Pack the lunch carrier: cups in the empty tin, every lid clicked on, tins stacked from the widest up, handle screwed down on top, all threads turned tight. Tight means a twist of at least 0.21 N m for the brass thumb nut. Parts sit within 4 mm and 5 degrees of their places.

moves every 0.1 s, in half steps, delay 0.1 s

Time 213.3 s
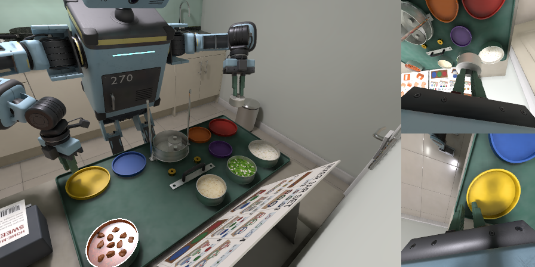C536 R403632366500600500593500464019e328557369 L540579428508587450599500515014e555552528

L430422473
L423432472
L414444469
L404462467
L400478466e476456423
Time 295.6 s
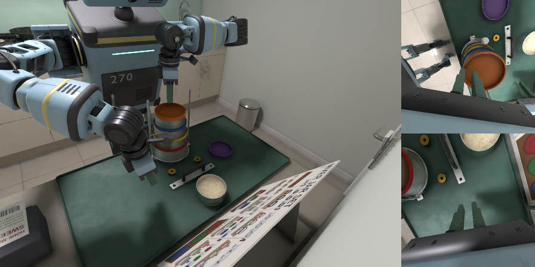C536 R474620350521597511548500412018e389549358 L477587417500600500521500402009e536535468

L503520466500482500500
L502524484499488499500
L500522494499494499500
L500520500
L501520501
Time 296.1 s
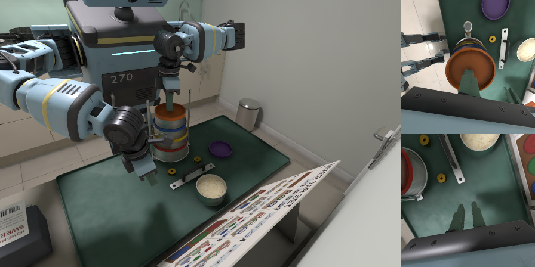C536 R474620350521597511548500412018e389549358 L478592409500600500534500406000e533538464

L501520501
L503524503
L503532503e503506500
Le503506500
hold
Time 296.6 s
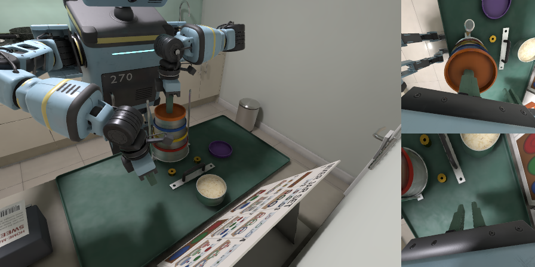C536 R474620350521597511548500412018e389549358 L478594409500600499535499406000e534538464

L503532503
hold
L503528503
L503510503
R506500500 L501490501
R530498510 L500474500
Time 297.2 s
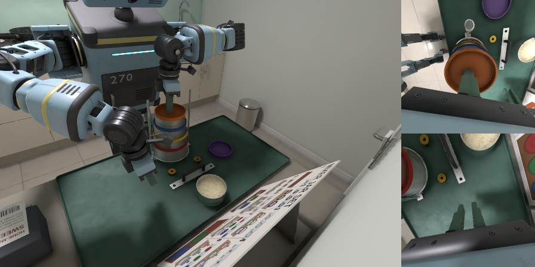C536 R474621350521597512548500412018e389549358 L478594409500600499535500406000e534538464

R556498524 L499456499
R576502535 L500440500
R587504538 L501422499
R591506540 L501404499e484450510
R591506540 L507398502e484446515
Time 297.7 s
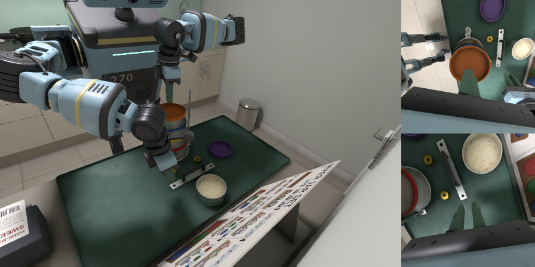C536 R489621357521597512548500412018e403551362 L478581409500600500534500406000e532533465

R591506540 L534414512
R587514538 L568442521500500500518
R570516527 L593470527
R546524519 L603500531
R522516509 L598530533e553530563
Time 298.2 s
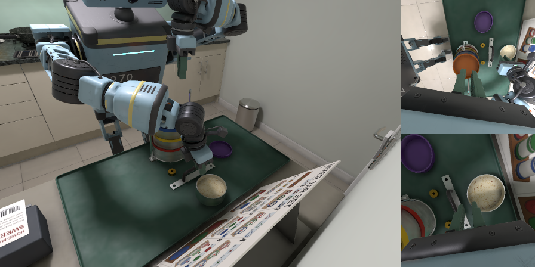C536 R512623366521597512548500412018e426557374 L491561413500600499534499406018e535525474

L589550528501502499500e546532559
L573572524
L558592519
L545602515500502500500
L537606512
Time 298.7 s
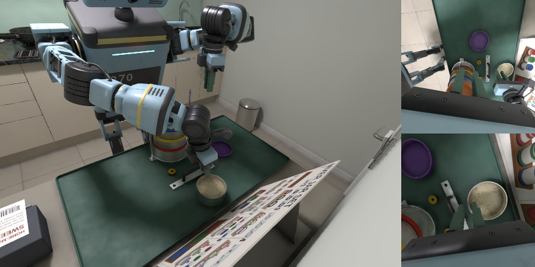C536 R514625368521597512548500412018e428559377 L513576420500600500533500406018e548536488

L532606510e519552523
L534606512e515546521
R500502500 L534606512500502500500e514546523
L534606512
L530606510
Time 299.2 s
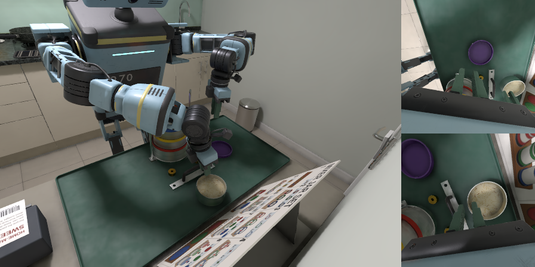C536 R514625367521597512548500412018e428559377 L523605423500600500532500405018e553550494

L525604509
L517588506
L507566504e500526500
L501536501500502500500
L500512500
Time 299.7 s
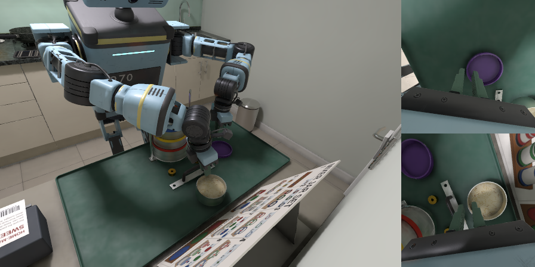C536 R515625367521597512548500412018e428559377 L528630424500600500532500405018e554562497

hold
hold
R499516501
R496530501
R497536500
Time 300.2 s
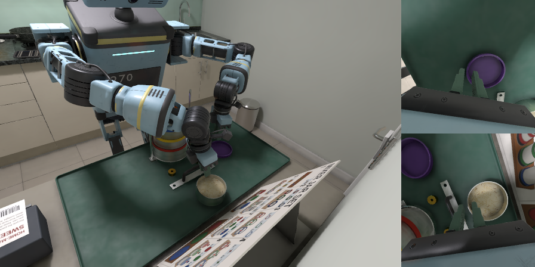C536 R514628368521597512548500412018e428559377 L528631424500600500531500405018e554563497

R500530500
R501520501
R500510500
hold
hold
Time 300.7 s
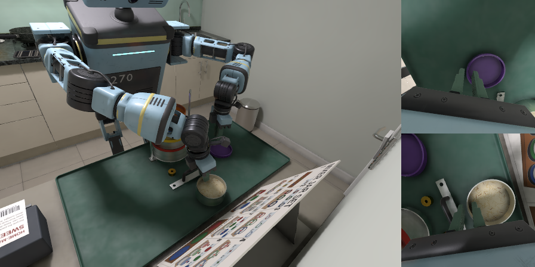C536 R514633368521597512548500412018e429563377 L528631424500600500531500405018e554563497

R500500500500502500482
hold
R500500500500500500500
hold
hold
hold
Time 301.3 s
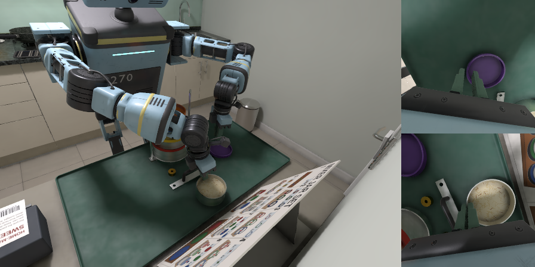C536 R514633368521597512548500412003e429563377 L528631424500600500531500405018e554563497

R500468500
R499434501
R496408507499504499500e485436490
R488402517500508500500e480430488
R481402527500512500500e469428485
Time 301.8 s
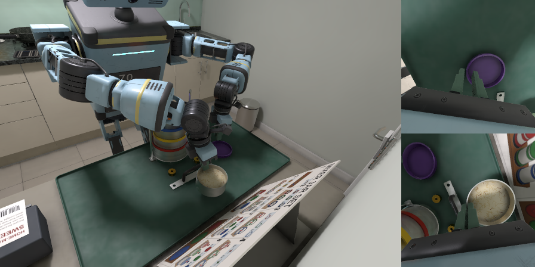C536 R513619369521597511546500411003e427556376 L528631424500600500531500405018e554563497

R472410541500518500500e463428485
R468412548500522500500e459426489
R467414552500524500500e462424498
R467420552500524500500
R468416550500524500500
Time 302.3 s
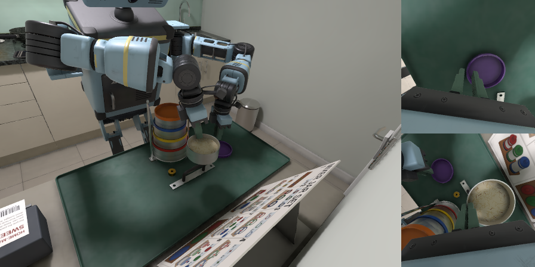C536 R506595380523597507528500404003e417536373 L528631424500600500531500405018e554563497

R467416552500524500500
R467416552500524500500
R465418553500524500500
R464422555499524501500
R461432563499524501500
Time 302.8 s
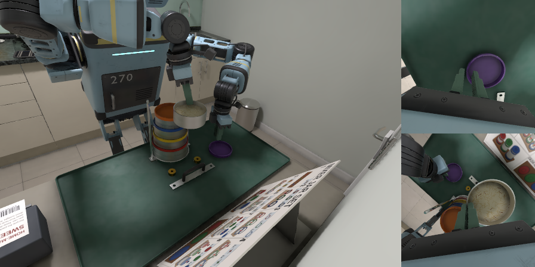C536 R497573395524597502506500400003e409519376 L528631424500600500531500405018e554563497

R455444571500526500500e471440533
R449468577500524500500e471448531
R448494578500522500500e480474514
R458534566500518500500e496494504
R471566545500512500500
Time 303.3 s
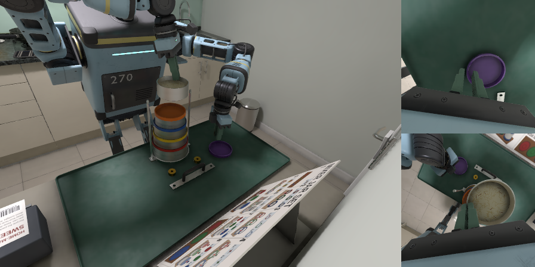C536 R484565415524597497484501401003e402506383 L528631425500600500531500405018e554563497

R484570524500506500500
R493556510
R499532501
hold
hold
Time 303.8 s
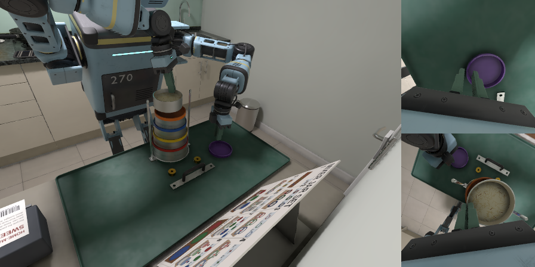C536 R481579419524597496480501402003e404508382 L528631424500600500531500405018e554563497

hold
R507502499497500500500
R513506499496500501500
R510514499
R504518499
R500522500
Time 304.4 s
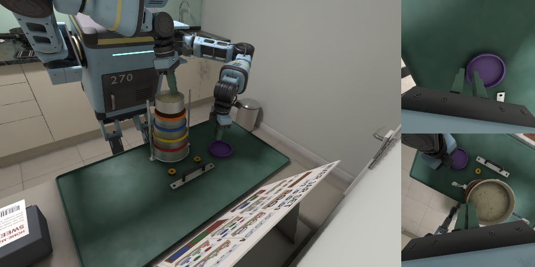C536 R483580419523597494480499402003e406508383 L528631424500600500531500405018e554563497

R499524499
R499522499
R500514500
R500506500
hold
